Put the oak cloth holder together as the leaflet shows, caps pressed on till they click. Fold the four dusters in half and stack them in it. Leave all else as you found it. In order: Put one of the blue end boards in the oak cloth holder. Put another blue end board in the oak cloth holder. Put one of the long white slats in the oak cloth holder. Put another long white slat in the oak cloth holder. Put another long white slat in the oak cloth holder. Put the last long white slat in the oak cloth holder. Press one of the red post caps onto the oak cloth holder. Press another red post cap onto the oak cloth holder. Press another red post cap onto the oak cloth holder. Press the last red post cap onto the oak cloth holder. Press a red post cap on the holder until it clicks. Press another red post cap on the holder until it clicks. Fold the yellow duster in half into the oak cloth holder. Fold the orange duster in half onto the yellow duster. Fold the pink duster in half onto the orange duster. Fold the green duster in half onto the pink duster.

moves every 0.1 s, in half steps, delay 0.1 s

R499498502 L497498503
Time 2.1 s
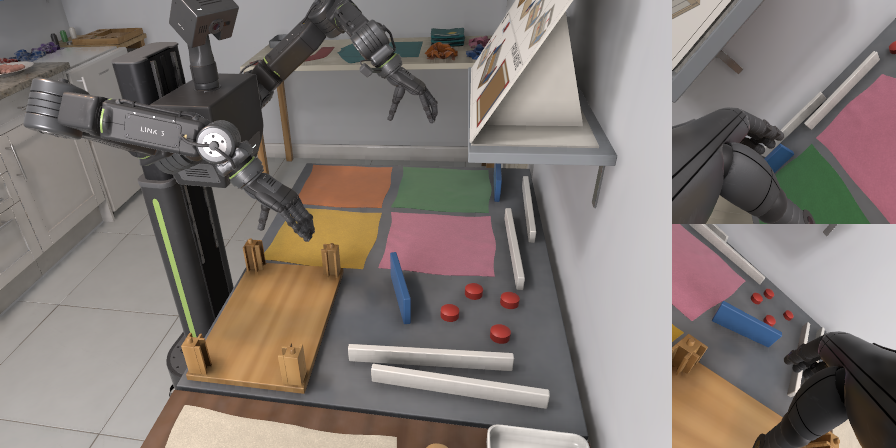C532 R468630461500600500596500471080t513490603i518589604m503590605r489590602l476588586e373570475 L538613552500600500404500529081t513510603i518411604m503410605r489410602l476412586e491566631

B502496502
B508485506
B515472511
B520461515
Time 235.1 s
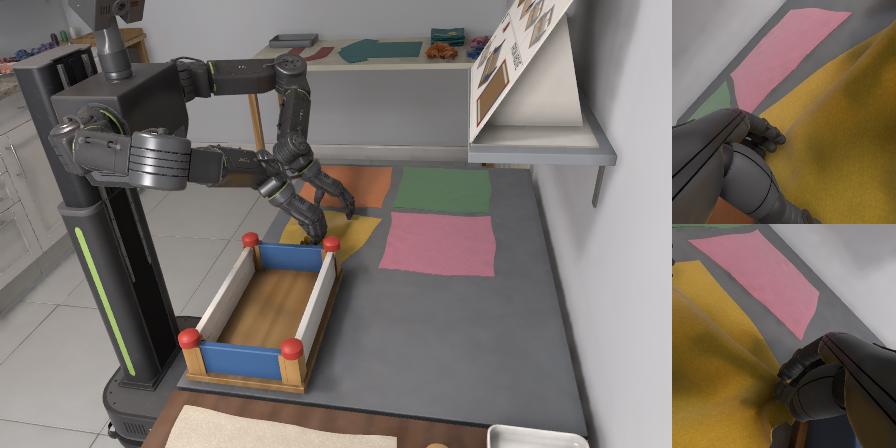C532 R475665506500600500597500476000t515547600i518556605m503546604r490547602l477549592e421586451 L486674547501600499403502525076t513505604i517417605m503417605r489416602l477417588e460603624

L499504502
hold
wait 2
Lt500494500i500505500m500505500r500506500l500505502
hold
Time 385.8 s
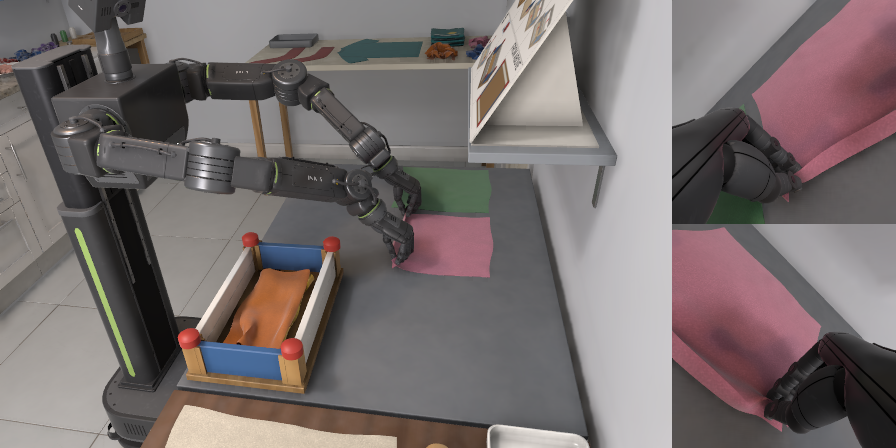C532 R524672495501600500598499480000t512528605i517540605m505541605r490539602l476540592e436601472 L534672542501600500402501520000t512468605i519459605m505455606r490461602l476460592e462601599

R493460502 L493458502
R492456501 L490454502m499511494
R492454501 L490454502
R490456502e497472495 L490458502e499474507
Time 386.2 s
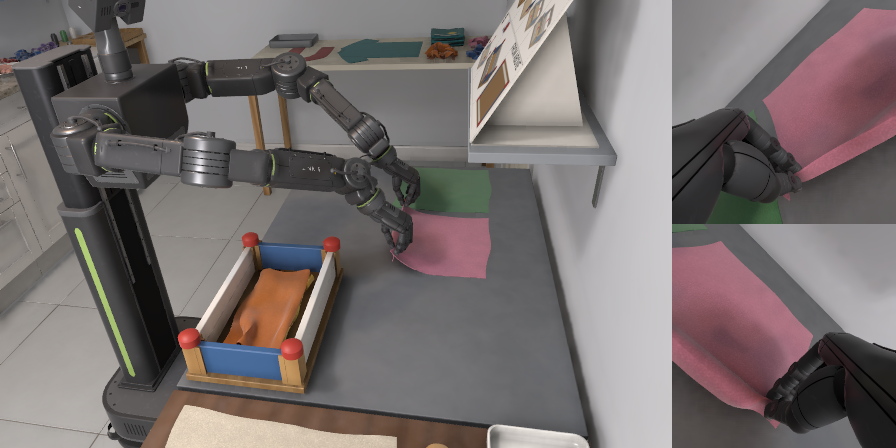C532 R524665495500600500598500480000t512528605i517540605m505541605r490539602l476540592e435597470 L533665543500600500402500520000t512468605i519459605m504455606r490461602l476460592e462597601

R490462502 L492460501e497472503
R492470501 L493468502
R494478501 L494478501
R497484500 L497486500
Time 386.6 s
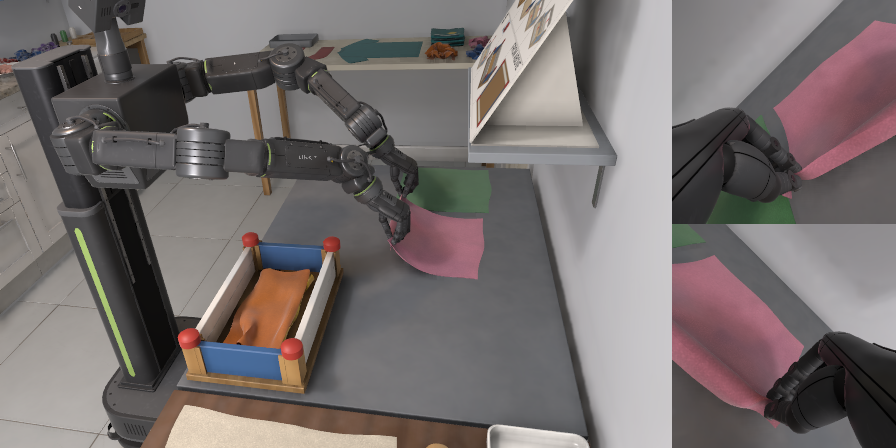C532 R522659495500600500598500480000t512528605i517540605m505541605r490539602l476540592e434592469 L532658543500600500402500520000t513467605i519459605m502457606r490462602l476460592e462592603

hold
hold
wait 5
R492486501 L492484504
R485468503 L486468504
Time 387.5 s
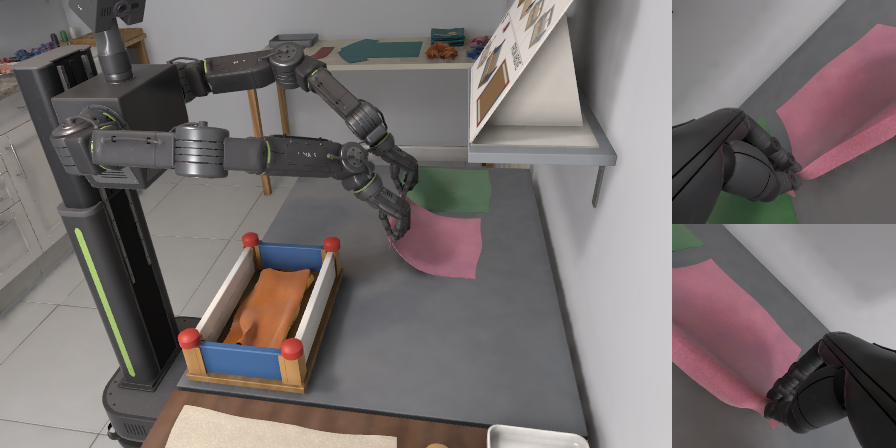C532 R523658495500600500598500480000t512528605i517540605m505541605r490539602l476540592e434591468 L532657543500600500402500520000t513467605i519459605m502458605r490462602l476460592e462591603

R476446504 L478444505
R472430506e485456483 L472428506
R468424505e483448483 L468420508
R467420506 L467420506
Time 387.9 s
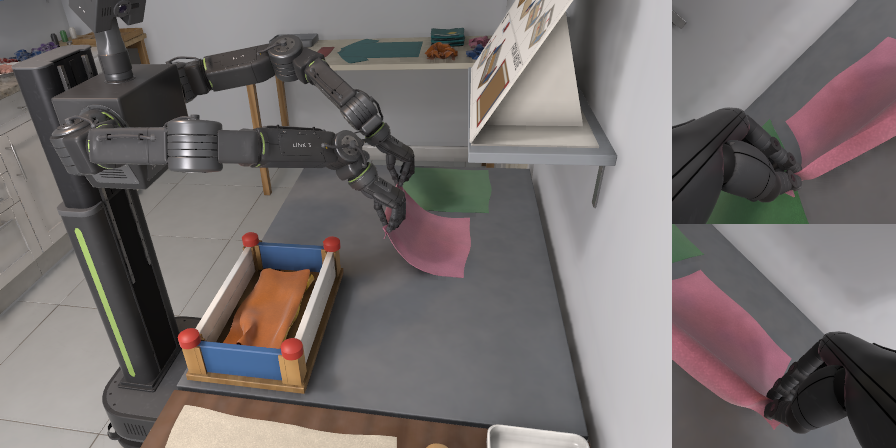C532 R520650496501600500598499480000t512529605i517540605m505541605r490539602l476540592e431586465 L529649544500600500402500520000t513467605i519459605m502458605r490462602l476460592e461586607

R464422507 L465420508499500502500
R463422508 L463422508
R457426509 L457424509e483456527
R451428510 L451426510e482454526
